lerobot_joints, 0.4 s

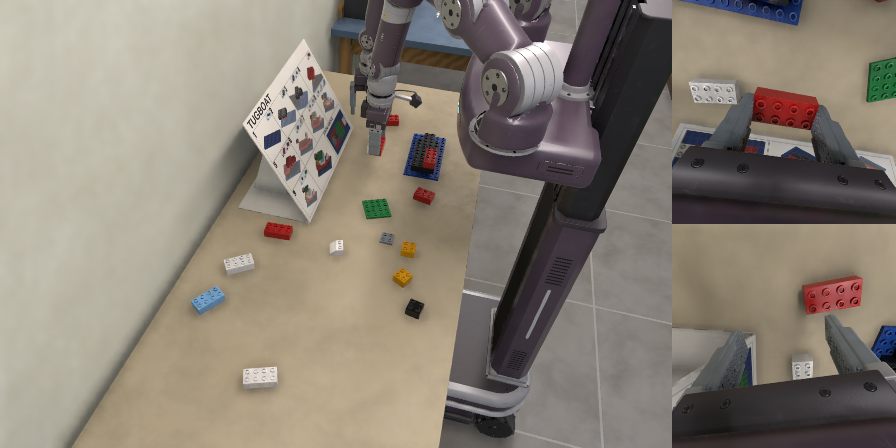R joints 18 56 33 83 0 9 -123, 406 -304 61, -1 0 -100, -97 -25 1, 86. L joints -47 66 8 91 0 16 48, 342 -110 92, -1 1 -100, -1 100 1, 62. Torso joints 828. Base. Camera 151 1047 954, 18 -68 -71, -96 -27 2
{"right_j1.pos": 18.3, "right_j2.pos": 56.1, "right_j3.pos": 32.5, "right_j4.pos": 83.0, "right_j5.pos": 0.5, "right_j6.pos": 8.6, "right_j7.pos": -123.4, "right_grip.pos": 91, "left_j1.pos": -46.7, "left_j2.pos": 65.6, "left_j3.pos": 8.0, "left_j4.pos": 91.2, "left_j5.pos": -0.5, "left_j6.pos": 15.7, "left_j7.pos": 47.9, "left_grip.pos": 66, "t1.pos": 827.9, "forward.pos": 0.0, "left.pos": 0.0, "turn_left.pos": 0.0}

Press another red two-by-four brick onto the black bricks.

{"right_j1.pos": 18.7, "right_j2.pos": 55.4, "right_j3.pos": 33.1, "right_j4.pos": 83.9, "right_j5.pos": 1.3, "right_j6.pos": 7.8, "right_j7.pos": -124.7, "right_grip.pos": 91, "left_j1.pos": -47.3, "left_j2.pos": 65.1, "left_j3.pos": 8.2, "left_j4.pos": 91.8, "left_j5.pos": -1.4, "left_j6.pos": 15.2, "left_j7.pos": 49.3, "left_grip.pos": 55, "t1.pos": 827.9, "forward.pos": -44.3, "left.pos": -18.5, "turn_left.pos": 0.1}
